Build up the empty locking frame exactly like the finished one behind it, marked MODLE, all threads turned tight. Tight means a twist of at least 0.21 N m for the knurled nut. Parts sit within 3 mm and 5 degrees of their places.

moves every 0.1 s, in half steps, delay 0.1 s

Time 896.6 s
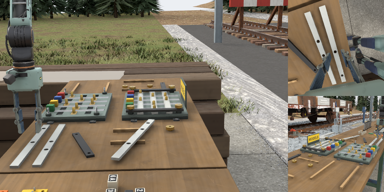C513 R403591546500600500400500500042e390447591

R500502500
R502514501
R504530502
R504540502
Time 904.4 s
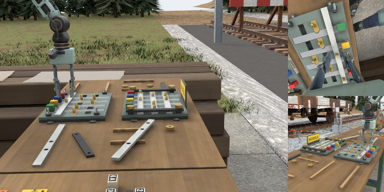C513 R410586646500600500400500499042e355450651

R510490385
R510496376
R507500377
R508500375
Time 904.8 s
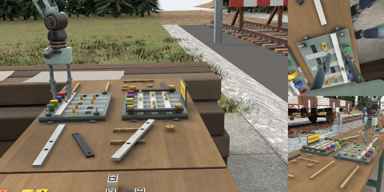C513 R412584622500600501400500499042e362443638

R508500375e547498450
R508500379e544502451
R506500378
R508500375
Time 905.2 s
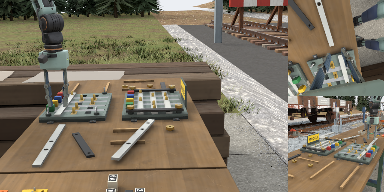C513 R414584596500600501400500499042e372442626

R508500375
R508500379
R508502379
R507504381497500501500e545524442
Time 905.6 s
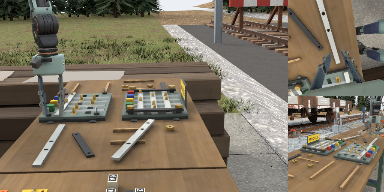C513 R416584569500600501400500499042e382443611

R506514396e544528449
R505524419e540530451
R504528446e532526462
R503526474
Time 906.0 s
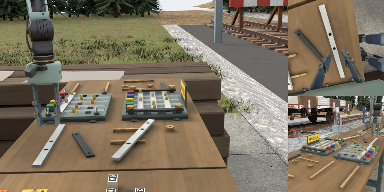C513 R418588549500600501400500499042e392449599

R501518494
R500508500
hold
hold
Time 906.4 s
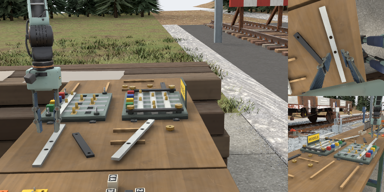C513 R418591547500600500400500499042e395452595

R500502500
R504516502
R504530505500498500500
R506540506
R504542505
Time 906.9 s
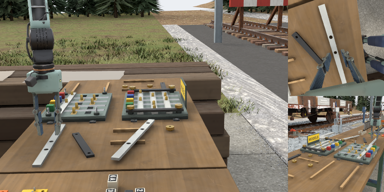C513 R418594547500600500400500499042e397454594

R503532504
R502518501
R500508500
hold
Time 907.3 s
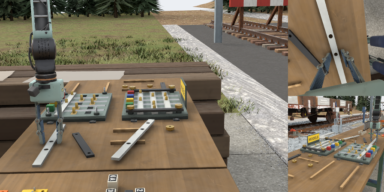C513 R419601548500600500400500498042e400458592

hold
R500500500500500500472
hold
hold
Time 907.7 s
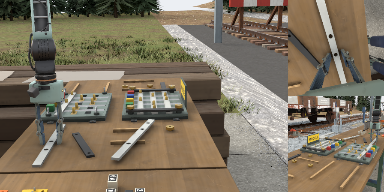C513 R419602548500600500400500498039e400458592

hold
hold
hold
hold
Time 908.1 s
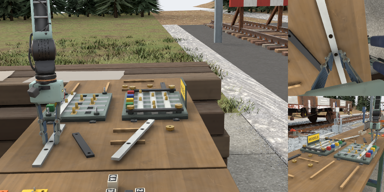C513 R419602548500600500400500498024e400458592

hold
R500480500
R501456503
R505428512501494498500
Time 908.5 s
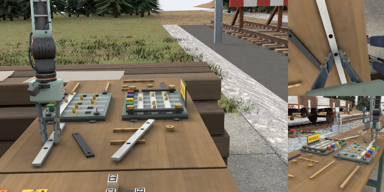C513 R419599548500600500400500498024e400457592

R505414528501486498500
R511430560500466500500
R517458591499446502500
R520482602499430502500e467480548
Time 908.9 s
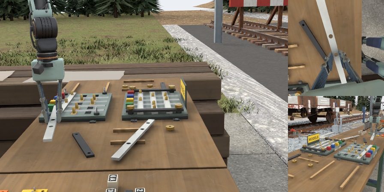C513 R421585557501600500402501480024e389447600

R519492599502424501500
R518496594502422501500
R517498586502422501500
R516498584502422501500
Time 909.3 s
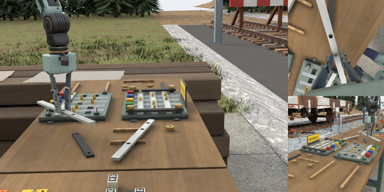C513 R424583578500600500429500429024e383443608

R515498578502422501500
R514498576500422500500
R515498574500424500500
R515496574502426501500
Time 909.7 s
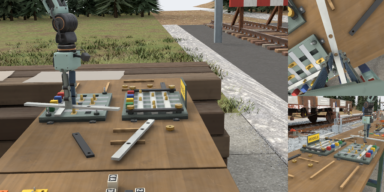C513 R428584595500600500483500402024e381442611

R515496574502424501500
R514498576500422500500
R514498576501424498500e499506518
R513498577503424499500
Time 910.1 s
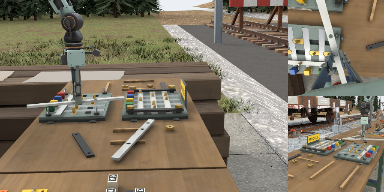C513 R431584611500600500540500408024e380442614

R515496581502422501500
R515498581500424500500
R516498588501422498500
R517498595501424498500
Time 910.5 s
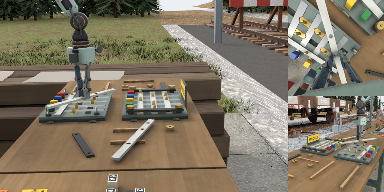C513 R434584629500600501585500447024e381444618

R518498601502426501500
R518504594502440501500
R513510573501460498500
R508516545501478498500
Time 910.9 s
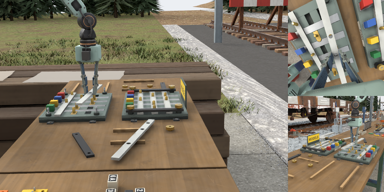C513 R438585649499600501600501495024e385449623

R502518517
R499512502503500499500
R501502498
R499496497500500500500
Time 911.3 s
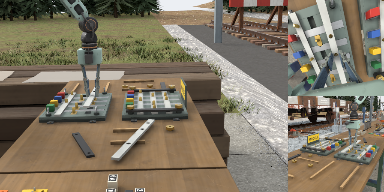C513 R438588653500600502600500501024e387452625

hold
hold
R498498499500498500500
R496502498501496503500
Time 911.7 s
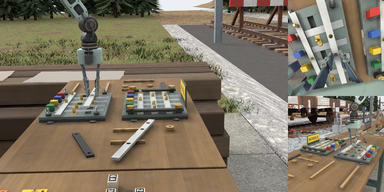C513 R438588653500600502600500501024e387452625

R495504497
R498506499500500500500
R498506499
R500508500
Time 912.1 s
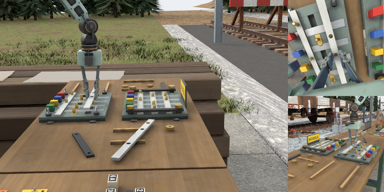C513 R438590653499600502600501503024e388453625

R500508500
R500506500
R500506500
R500506500
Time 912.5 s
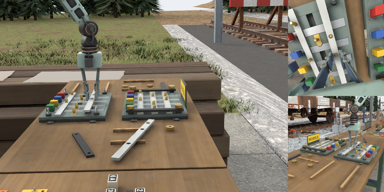C513 R438592653499600502600501502024e389454626

R500508500
R498506499
R498506499
R500506500
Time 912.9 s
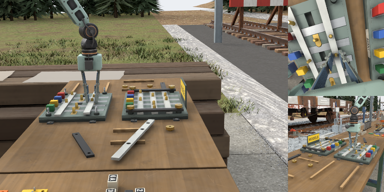C513 R438594653499600502600501502024e390456626

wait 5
R498498499
hold
hold
R498502499500500500510
R498502499500500500509e498502508
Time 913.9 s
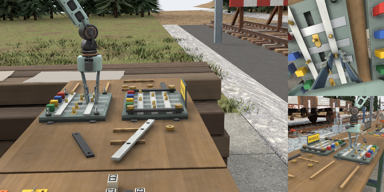C513 R438595653500600502600500502024e390456626

hold
hold
R500492500
R500472500
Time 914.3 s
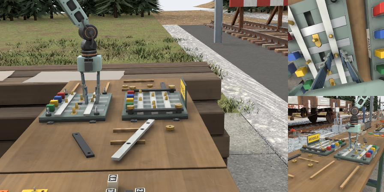C513 R437595653500600502600500502033e390456627

R505454491500500500509
R515446472
R530456444499504502500
R547474414499508502500
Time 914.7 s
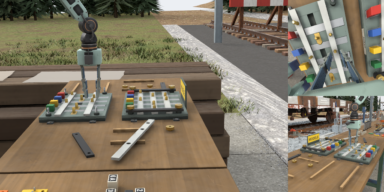C513 R439587650500600502600500503039e387451624

R553490397500508500500
R557498390500508500500
R557500390500510500500
R558500388497512501500
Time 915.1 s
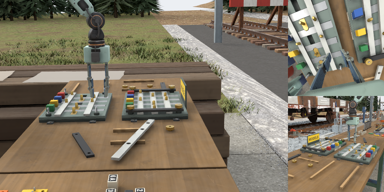C513 R450583629500600502600500497042e391451612

R557500390498514499500e527520458
R557500390498514499500e527524458
R557500390498512499500e527528453
R557500390498512499500e529532450
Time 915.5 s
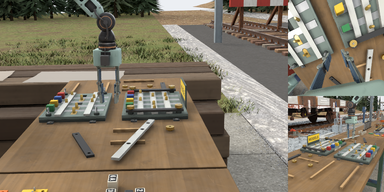C513 R463583605499600501599501487042e398455602

R556500392498512499500e530536453
R557500390498512499500
R556502392498510499500
R558502393498508499500
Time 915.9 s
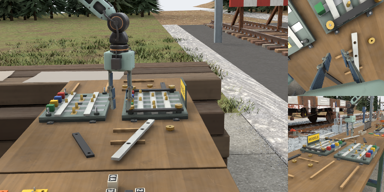C513 R475583581499600501598501478042e404464591

R551504405498508499500
R542510423
R530514444499504497500
R517518468
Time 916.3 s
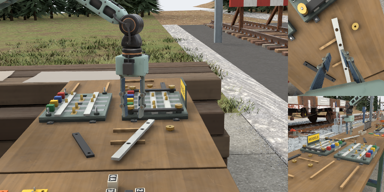C513 R486584560499600500596501472042e411476580

R508516486
R504508497
hold
hold
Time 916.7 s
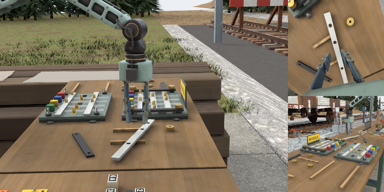C513 R489587556500600500596500471042e412481577

hold
hold
R503514499
R505530498
R505542498
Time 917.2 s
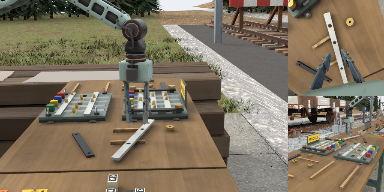C513 R489588556500600500596500471042e412482577

R504542500
R502532501500502500500
R501518498
R501508498500500500500
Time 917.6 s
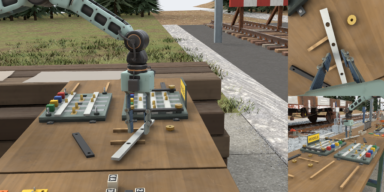C513 R490596556500600500596500471042e414488576

R500502500
hold
R500500500500500500472
hold
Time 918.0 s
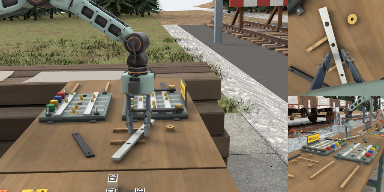C513 R490598556500600500596500471042e414489576

hold
hold
hold
hold
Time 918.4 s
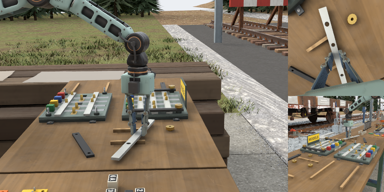C513 R490598555500600500596500471024e415489576

hold
hold
R500480500
R499460502
R497438505498504499500
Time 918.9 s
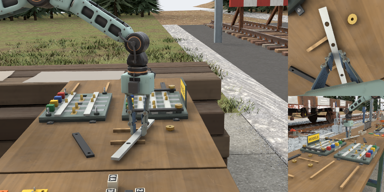C513 R490597556499600501596501471023e414488576

R486428517498510499500
R470442543498526499500
R451464566499542502500e473428558
R440484581499556502500
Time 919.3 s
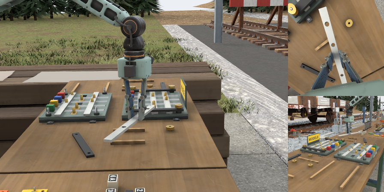C513 R487584560501600501592500461023e410476580

R441490584498566499500
R441494580500572500500
R445494577499572502500
R447496574499572502500
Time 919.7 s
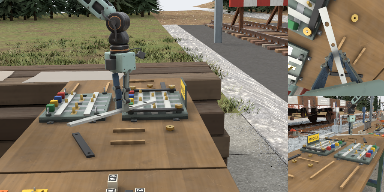C513 R474583578501600501563500422023e403462594

R450496571499572502500
R450496568500574500500
R453496566500574500500e469484565
R452496567501574503500e469488565
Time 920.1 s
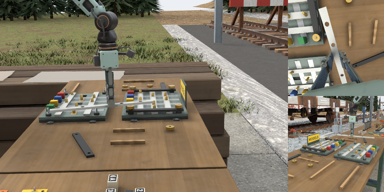C513 R463583593501600500512500401023e397456608

R451494569501574503500e468488564
R452496567499572502500
R451496569500572500500
R449496573502574501500
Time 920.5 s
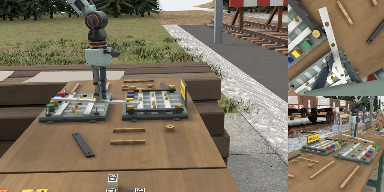C513 R452583608501600500457500410023e389453622

R448496572502572501500
R446498575502572501500
R443496581502572501500
R441496584502568501500
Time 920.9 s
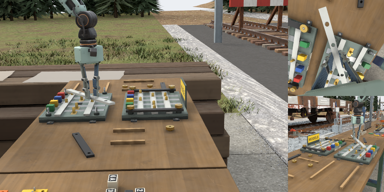C513 R441583624501600500415501447023e379451634

R441498584502560501500
R448504574502548501500
R460510558502534501500e459510537
R477516531502516501500
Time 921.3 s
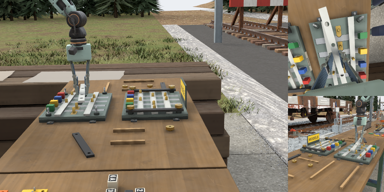C513 R428583641501600499400500490023e366451646

R492520511
R500512500
R501502498502500501500
hold
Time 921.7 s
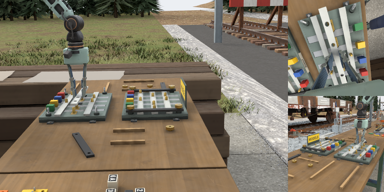C513 R425588645500600499400500497023e365454650

R500496500503502499500
R500496500
hold
hold
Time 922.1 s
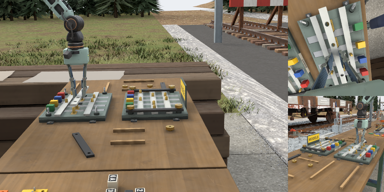C513 R425587645500600500400500499023e365454649

hold
R498498499
R494500499
R490500497
R490502497
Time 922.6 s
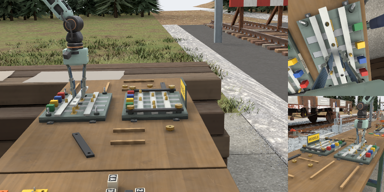C513 R424588645500600500400500498023e365453649

R495504497
R498508499
R498508499
R500506500
